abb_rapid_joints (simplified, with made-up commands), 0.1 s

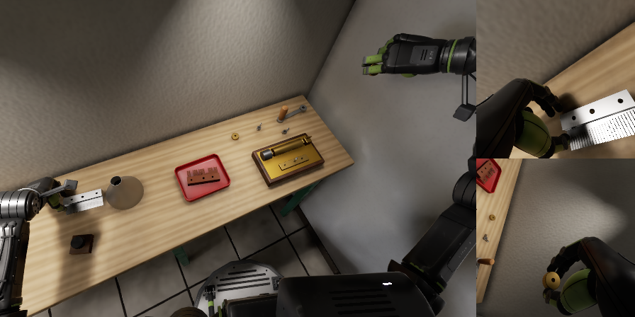R joints 123 46 -70 68 109 -83 -60, 540 -252 409, 66 -4 -75, 14 99 7, 20, tips 15 29 124, 24 65 125, 6 64 125, -10 43 56, -22 42 51. L joints 110 94 -103 92 76 -67 23, 416 589 27, -9 -3 -100, -91 -40 9, 34, tips 15 -22 124, 24 -70 125, 6 -71 125, -10 -40 66, -21 -39 60. Torso joints 246. Base. Camera 111 175 799, 47 -15 -87, -12 -99 10
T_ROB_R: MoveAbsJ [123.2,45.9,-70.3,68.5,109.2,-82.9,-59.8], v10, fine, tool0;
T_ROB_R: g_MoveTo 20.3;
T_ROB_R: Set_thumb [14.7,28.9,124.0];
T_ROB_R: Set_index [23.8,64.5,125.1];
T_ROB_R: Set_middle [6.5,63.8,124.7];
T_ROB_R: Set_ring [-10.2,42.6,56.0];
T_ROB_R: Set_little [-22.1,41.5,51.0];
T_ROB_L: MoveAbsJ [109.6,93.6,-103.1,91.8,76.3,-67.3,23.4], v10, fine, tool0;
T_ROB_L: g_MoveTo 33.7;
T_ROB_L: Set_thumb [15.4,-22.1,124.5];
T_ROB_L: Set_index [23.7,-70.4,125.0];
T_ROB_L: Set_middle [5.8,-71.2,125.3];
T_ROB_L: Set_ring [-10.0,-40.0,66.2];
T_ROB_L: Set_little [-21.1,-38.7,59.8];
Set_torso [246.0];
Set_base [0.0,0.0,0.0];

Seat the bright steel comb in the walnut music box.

T_ROB_R: g_MoveTo 5.5;
T_ROB_R: Set_thumb [16.6,42.1,120.1];
T_ROB_R: Set_index [22.2,55.9,122.4];
T_ROB_R: Set_middle [6.0,58.7,122.9];
T_ROB_R: Set_ring [-10.7,42.1,56.5];
T_ROB_R: Set_little [-21.7,41.5,51.0];
T_ROB_L: MoveAbsJ [110.9,92.9,-100.4,91.5,77.1,-71.1,22.1], v150, fine, tool0;
T_ROB_L: g_MoveTo 33.1;
T_ROB_L: Set_thumb [14.5,-22.3,124.4];
T_ROB_L: Set_index [23.6,-70.1,124.9];
T_ROB_L: Set_middle [5.8,-71.3,125.3];
T_ROB_L: Set_ring [-10.1,-40.2,65.7];
T_ROB_L: Set_little [-20.8,-38.6,59.9];
